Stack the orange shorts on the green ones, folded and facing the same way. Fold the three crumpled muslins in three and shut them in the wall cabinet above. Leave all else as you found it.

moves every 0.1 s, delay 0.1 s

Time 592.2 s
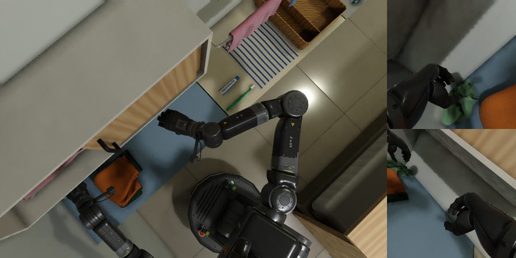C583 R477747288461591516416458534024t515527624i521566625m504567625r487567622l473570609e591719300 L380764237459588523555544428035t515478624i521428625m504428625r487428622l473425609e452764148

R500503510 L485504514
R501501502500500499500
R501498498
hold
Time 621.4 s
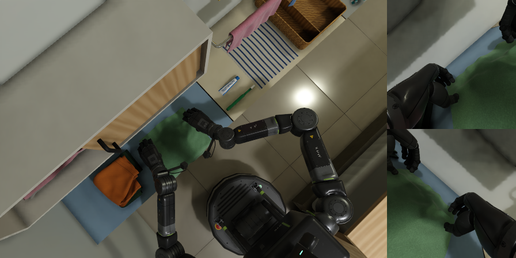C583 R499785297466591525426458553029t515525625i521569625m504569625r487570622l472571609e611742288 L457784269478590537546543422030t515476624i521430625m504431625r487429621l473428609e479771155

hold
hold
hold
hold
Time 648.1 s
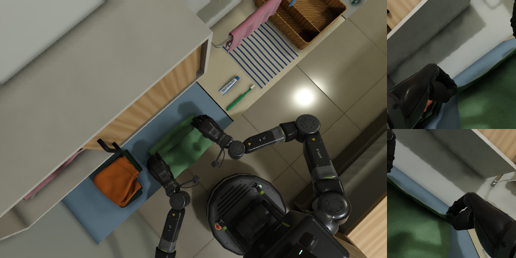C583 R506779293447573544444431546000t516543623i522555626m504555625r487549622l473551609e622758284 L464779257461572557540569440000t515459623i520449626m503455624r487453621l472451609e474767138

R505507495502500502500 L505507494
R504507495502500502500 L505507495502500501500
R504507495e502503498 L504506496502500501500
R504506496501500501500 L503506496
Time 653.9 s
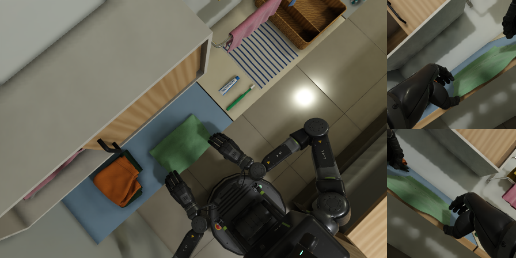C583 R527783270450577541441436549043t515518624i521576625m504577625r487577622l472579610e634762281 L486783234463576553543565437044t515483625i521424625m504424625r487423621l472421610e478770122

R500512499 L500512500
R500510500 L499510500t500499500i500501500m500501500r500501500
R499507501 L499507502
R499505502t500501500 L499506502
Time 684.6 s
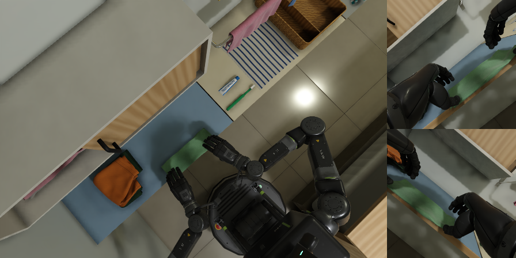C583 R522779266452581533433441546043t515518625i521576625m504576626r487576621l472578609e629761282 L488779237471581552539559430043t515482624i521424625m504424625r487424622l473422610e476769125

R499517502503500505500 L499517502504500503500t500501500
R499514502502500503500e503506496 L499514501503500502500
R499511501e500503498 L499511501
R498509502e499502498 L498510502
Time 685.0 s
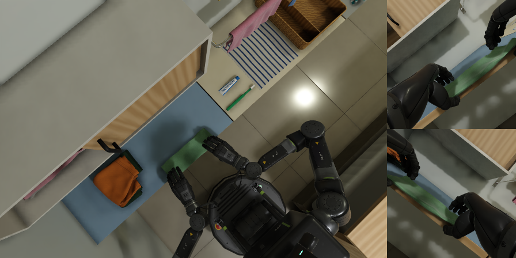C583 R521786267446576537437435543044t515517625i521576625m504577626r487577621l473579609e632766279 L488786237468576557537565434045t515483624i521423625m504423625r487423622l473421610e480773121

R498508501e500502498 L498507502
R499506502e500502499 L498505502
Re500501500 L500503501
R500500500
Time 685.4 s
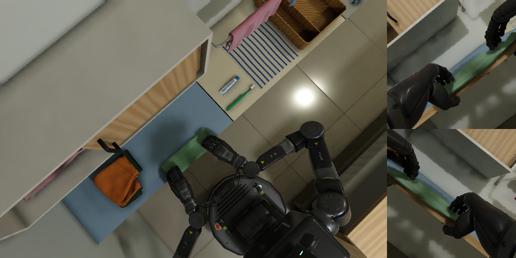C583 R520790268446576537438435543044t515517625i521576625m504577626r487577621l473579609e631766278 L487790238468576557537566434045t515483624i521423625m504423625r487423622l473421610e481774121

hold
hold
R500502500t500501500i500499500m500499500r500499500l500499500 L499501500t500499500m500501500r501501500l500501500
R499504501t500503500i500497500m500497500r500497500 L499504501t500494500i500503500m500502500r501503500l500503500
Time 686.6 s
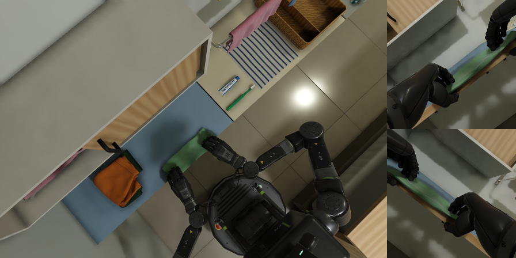C583 R520791267447576537437435543029t515525624i521570625m504570625r487568621l472571610e631767278 L487791239468576557537565434027t515472624i521431625m504430625r488433622l473431609e481775121

R498495501497500496500i500496500m500495500 L499496502495500498500t501486496i500508498m500505499r500503500l500503500
R498496501497500495500t500503499m500498499r500495500l500494500 L500496502495500497500t502474491i499514496m501507498
R499495501496500494500t501513497i499493498m500496499r500495500l500494500 L499495501494500497500t503474490i499514496m501508498r500503500l500502500
R499496500496500494500t500503500i500496500m500496500r500498500l500497500 L499495501494500497500t501485495i500508498r500503500l500503500
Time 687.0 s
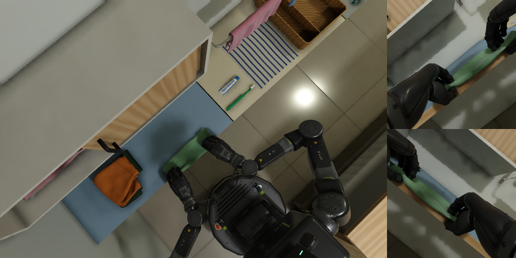C583 R519790268452581533433442546020t516530624i521565625m504565625r487563622l472565610e629765279 L487790239471581551539559429006t516459620i521440623m504436624r488436622l473434609e479773124

R499496501496500494500 L498496502494500497500t500492498i500504500r500503500l500503500e492491510
R499497501496500494500t500501500i500499500m500499500r500497500l500497500 L498496503494500496500t499497499i500502500m500501500r500503500l500504500e492491511
R499495501496500494500t501515495i499492497m500496498r500495500l500496500 L498495503494500496500t499501501i500500501m499500501r500503500l500503500e493491511
R499495500496500494500t501518494i499490497m500496498 L498495503494499497500t499503501i500499501r500503500l500503500
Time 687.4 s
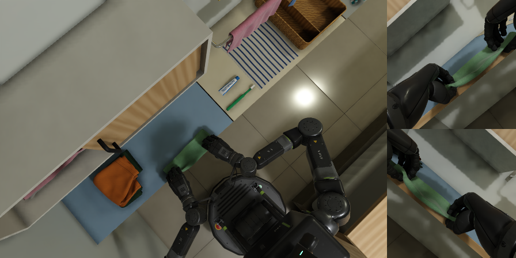C583 R519788268459587528428451549010t516535623i521560625m504561625r487560622l472561610e626762281 L487788240476587543542550424003t517459621i521442623m505439623r488440622l473438609e476770128

R499493501496500494500t502521491i500488496m500494498l500498500 L499494502494500497500t499502501
R499493500496500495500t502518492i500489496r500499500l500498500 L499493501494500497500t499500500r500502500
R499494500498500497500t503519491i499487495m500494498r500498500 L500493501t499498500i500501500m500501500
R500496500m501493498l500498500 Lt500498500l500501500
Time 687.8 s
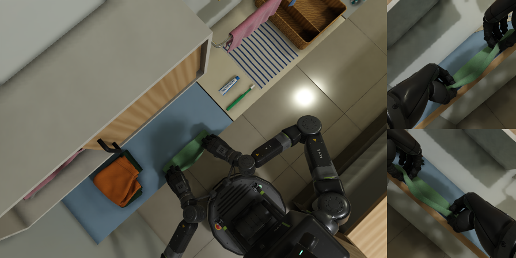C583 R519786268466591523425459552000t516544621i521557624m504559624r487557622l472558610e623759283 L486786240480591536545541420006t516461622i521441624m504439624r488443622l473440609e474767132

R500497500t503519491i499485495r500498500l500498500 L501498500t500498500
Rt503520490i500485494m501493497r500498500 L501498500500500500500t500497499i500502499m500501500r500501500l500501500
Ri500484494m500493497l501498500 Lt500496499i500503499m500502500l500501500
Rt503521490m500492497r500498500 Lt500495499
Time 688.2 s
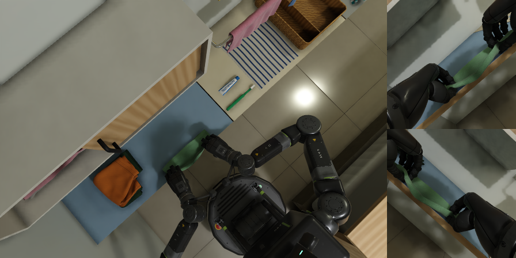C583 R518786268467592523425460552000t516543621i520557625m505558624r487554622l472556610e623758283 L486786241480591535545541420002t516459622i521443624m504440624r488444622l473441609e473766133

L500499499t500495498i500503499r500501500
Rl500499500 Lt501493498i500505499m500502500l499502500
Rt503522489i500483493r500499500 Lr500501500
Lr500501500
R501498500 L501498500t500493497i500506498m501503499r500502500l500501500
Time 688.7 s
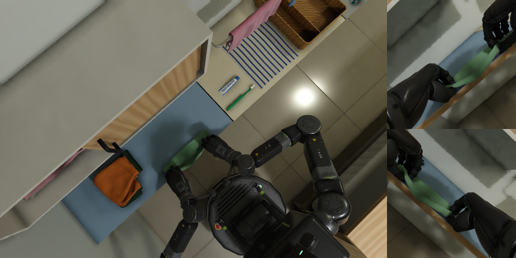C583 R518786268467592523425460552000t516543622i521557625m504557625r487552622l473554610e623758283 L486786240480591535545541420000t516458622i521443625m504442625r488445622l472443609e473766133

R499495501501500502500m500491496l500499500 L499495501502500501500t500492497
R497490503503500505500e501497502 L497490503504500503500m500503499
R497488504504500506500 L496488503506500503500i499506498l500501500
R497486504504500505500 L497486503506500503500
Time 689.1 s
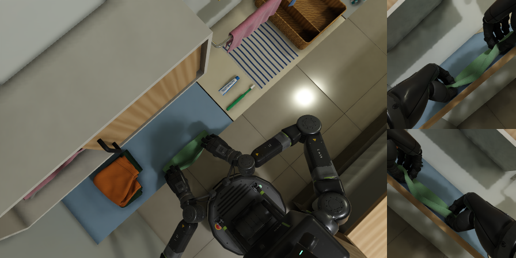C583 R517784269464590525426456551000t517544621i522557625m504556624r487552622l473553610e623758284 L485784241478590538544544422000t516458622i521443625m504443625r488447622l472444609e473766133

R496485503504500505500m501493497r500499500 L497485503506500503500
R496483503504500506500 L497483503506500504500
R497482503504500506500 L497483502506500504500
R498481503504500507500t502522489 L497481502507500504500
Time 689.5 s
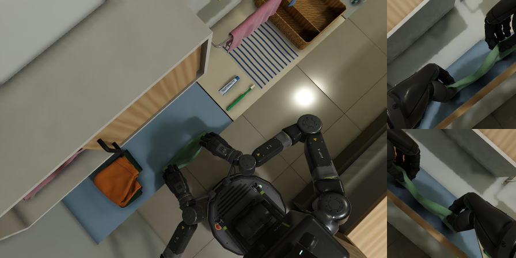C583 R515778271457585530430448548000t517544621i522557625m504555624r487551622l473553610e623757284 L484778243474585546542552426000t516458622i521443625m504443625r488447622l472445609e473766132

R498479502505500507500 L497479501508500504500e498496498
R498478502505500507500 L497477501508500504500
R498475501505500507500e500494502 L498475501507500505500
R499476501504500507500e500494503 L498476500507500504500
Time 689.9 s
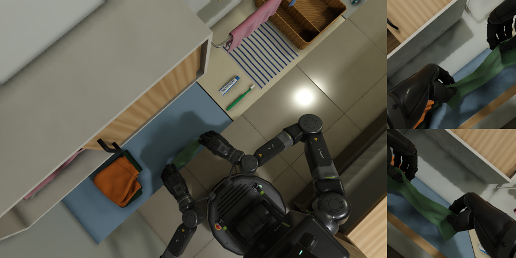C583 R514769273449578535435438544000t517544621i522557625m504555625r487551622l473553610e623757284 L482769244469578555538563432000t516458622i521443625m504443625r488447622l472445609e472765131

R500484501503500505500 L499484500
R500495500 L499494500502500501500
hold
L501499499
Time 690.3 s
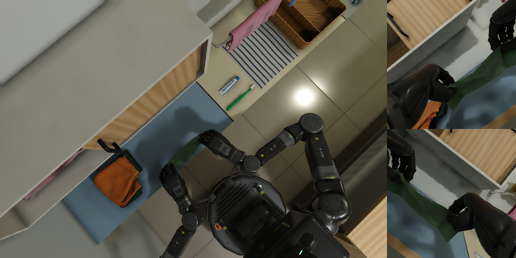C583 R513763273444573538440432542000t517544621i522557625m504555625r487551622l473553610e623755285 L481762245467573560536568436000t516458622i521443625m504443625r488447622l472445609e472764131

hold
hold
hold
R501499500
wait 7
R501486498501500501500 L501486498501500501500
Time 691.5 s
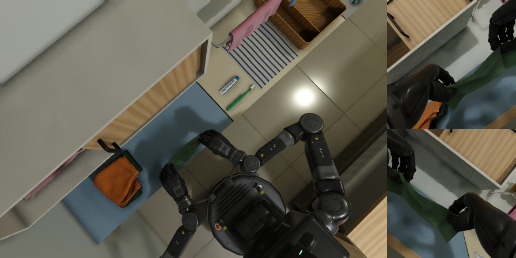C583 R513763273444573538440432542000t517544621i522557625m504555625r487551622l473553610e623755285 L481762245466573560536568436000t516458622i521443625m504443625r488447622l472445609e472764131

R501472496502500503500 L501473496502500502500
R501466495503500504500 L501466495503500502500
R501468495502500503500e492487504 L502467495504500502500
R501467495502500503500e492485505 L502468496504500502500
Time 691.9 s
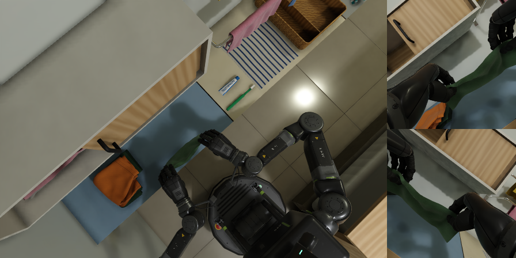C583 R513754272441570540442429540000t517545621i522557625m504555625r487551622l473553610e621753286 L481754244465571562534571438000t516458622i521443625m504443625r488447622l472445609e470762132

R502466495503500504500e492486504 L501467496504500502500
R502467495503500504500 L501467495504500502500
R501470496502500503500 L501469495503500502500e493486504
R501481497 L501480497502500502500
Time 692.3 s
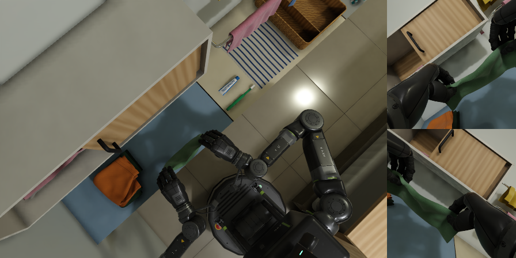C583 R513740271438566543446425537000t517545621i522557625m504555625r487551622l473553610e618747288 L481740242463566566532575443000t516458622i521443625m504443625r488447622l472445609e468757134

R501492499 L501492499501500501500
hold
hold
R501499499
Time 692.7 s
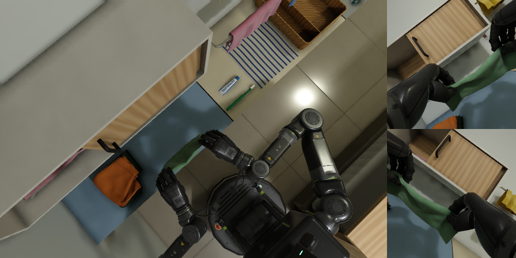C583 R513735270437565543447424537000t517545621i522557625m504555625r487551622l473553610e617745288 L481735241462564567531577444000t516458622i521443625m504443625r488447622l472445609e467755135

Le507515504
Le515530509
Le521537513
L501499500e524537515
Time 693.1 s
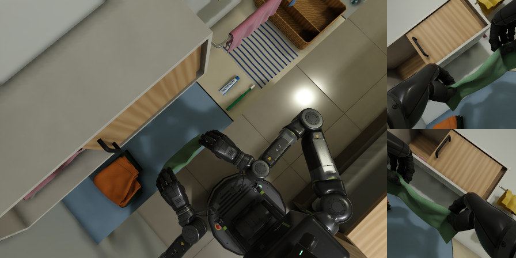C583 R513735270437565543447424537000t517545621i522557625m504555625r487551622l473553610e616745288 L481735242462564567531577444000t516458622i521443625m504443625r488447622l472445609e470761136

Le528536517
Le530534518
Le534533521
Le536531523
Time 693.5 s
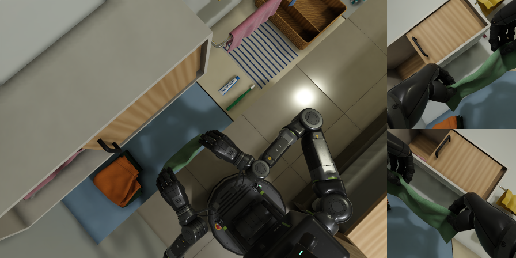C583 R513735270437565543447424537000t517545621i522557625m504555625r487551622l473553610e616745288 L481735242462564567531577444000t516458622i521443625m504443625r488447622l472445609e481776143

Le538528524
Le541524526
L501499499500500500500e543520527
Le544516528
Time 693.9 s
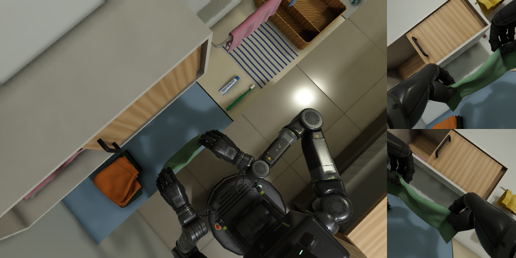C583 R513735270437565543447424537000t517545621i522557625m504555625r487551622l473553610e616745288 L481735242462564567531577444000t516458622i521443625m504443625r488447622l472445609e497788153

Le546512530
Le540507526
hold
hold
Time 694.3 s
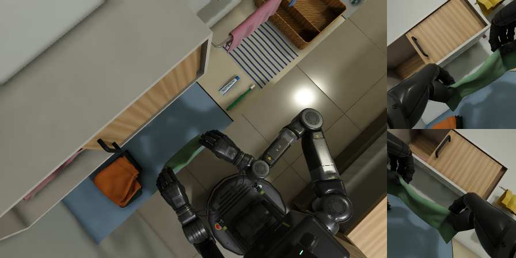C583 R513735270437565543447424537000t517545621i522557625m504555625r487551622l473553610e616745288 L481735242463564567531577444000t516458622i521443625m504443625r488447622l472445609e516793165

hold
L500499499
hold
R500494499501500501500 L501494499
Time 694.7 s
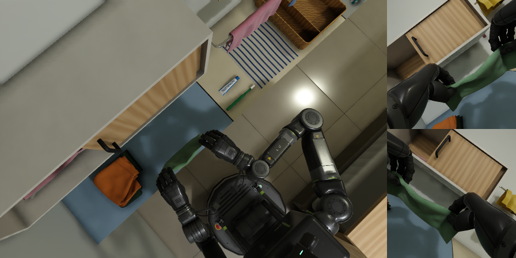C583 R513735270437565543447424537000t517545621i522557625m504555625r487551622l473553610e616745288 L481735242462564567531577444000t516458622i521443625m504443625r488447622l472445609e517793165

R500481498503502502500 L500480498498500499500e474485511
R500468497504503502500 L499467497497500498500e453471516
R499462496504503502500 L497461496497500498500t501491497i500507498e445462515
R498462495504503502500 L498461496497500498500t501492497e448457513
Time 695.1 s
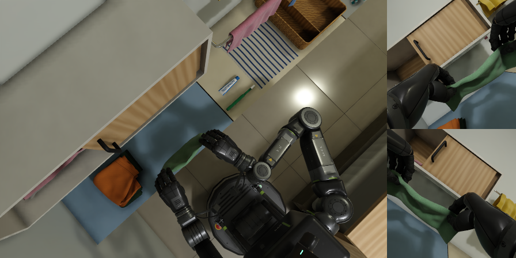C583 R513726270437562547449421535000t517545621i522557625m504555625r487551622l473553610e613742289 L481726241463567565532575442000t516458622i521443625m504443625r488447622l472445609e507787169

R499462496505503503500 L498460496497500498500e452453511
R499463496505503502500 L499461496497500498500r500501500e457451507
R499462497504504501500 L499461497498499499500e467453508
R498461496503504501500 L498461497e480459513
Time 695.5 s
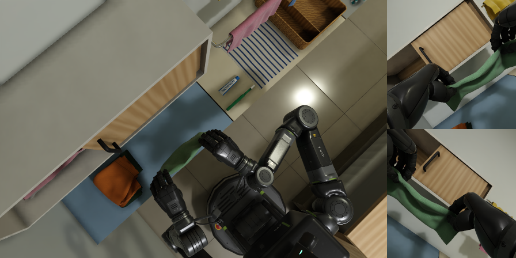C583 R512710269437556554453418532000t517545621i522557625m504555625r487551622l473553610e606733289 L480710240465570562535571439000t516458623i521443625m504443625r488447622l472445609e486768174

R498462496503504500500 L498461497500499500500
R498462496503504500500 L499461497
R498462497503505500500e484471494 L499461497501499500500e485459505
R497461497504505500500e485469493 L498461497501498500500e485458501
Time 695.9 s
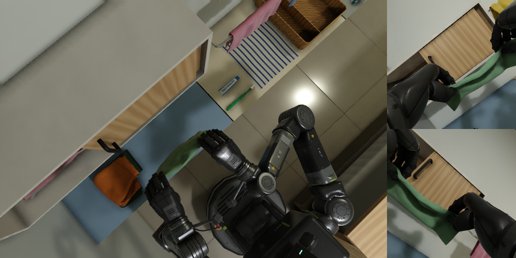C583 R511694268441554560455416532000t517545621i522557625m504555625r487551622l473553610e597723288 L479694239464571561536571439000t516458623i521443625m504443625r488448622l472445609e480751180

R497461496504505500500e486470492 L497461496
R497462496503504500500 L498462497500499500500
R497462497503504500500 L498462498500499500500
R498467497503504500500 L499466498
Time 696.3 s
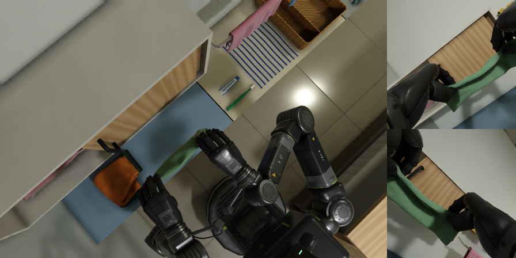C583 R510678267446551566457415531000t517545621i522557625m504555625r487551622l473553610e591710284 L477678238463571560537570440000t516458623i521443625m504443625r488448622l472445609e475734182

R500480497 L500480498500499500500
hold
hold
L501499500501500501500
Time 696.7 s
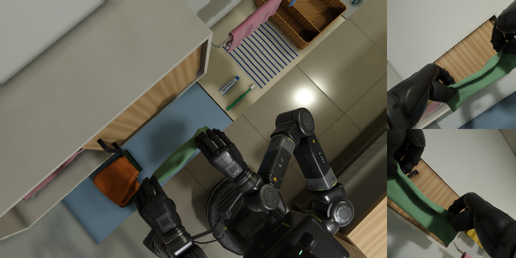C583 R509671266448550569458414530000t517545621i522557625m504555625r487551622l473553610e588704281 L477671238463571559538570440000t516458623i521443625m504443625r488448622l472445609e475725184

hold
R501499499
hold
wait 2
B503502504
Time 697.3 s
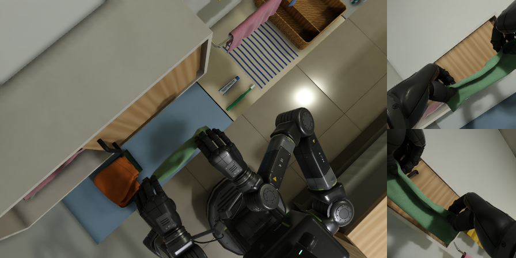C583 R509671266447550569458414530000t517545621i522557625m504555625r487551622l473553610e588704282 L477671238462570560538571440000t516458623i521443625m504443625r488448622l472445609e475725184

B512509517
B525520534
B535529549
B541534558
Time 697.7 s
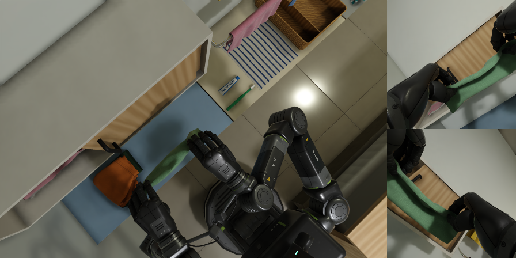C583 R504671265445549567458414529000t517545621i522557625m504555625r487551622l473553610e576704282 L473670235459570559539571442000t516458623i521443625m504443625r488448622l472445609e468726179

L495501499500500499500 B542535560
B538531554
B530524543
B518515526
